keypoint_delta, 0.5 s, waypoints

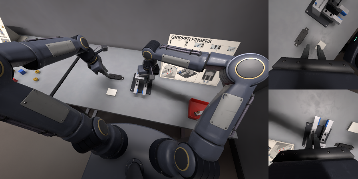R 77 520 382, 0 100 0, -99 0 -14, 4. L -172 487 419, 33 94 11, 31 0 -95, 25. Base. Head 13 58. Camera 643, 0 85 52, 100 0 0

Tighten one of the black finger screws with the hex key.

R500507499494501502504500499 L500500500 B500500500
